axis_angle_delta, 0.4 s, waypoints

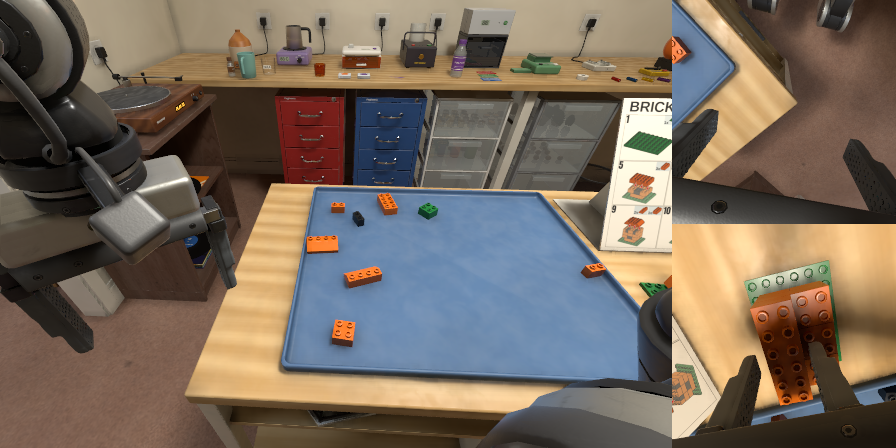R 52 -751 873, 1 1 -100, -75 66 0, 43. L 342 -9 997, 0 0 -100, 0 100 0, 110. Base. Camera 112 -47 1223, 65 -43 -62, -55 -84 0

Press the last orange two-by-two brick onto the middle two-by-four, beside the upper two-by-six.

right position: 1.8 3.8 2.5; rotation: 0.00 0.00 1.00 6.0
left position: 0.0 0.0 0.0
base: 0.0 0.0 0.0
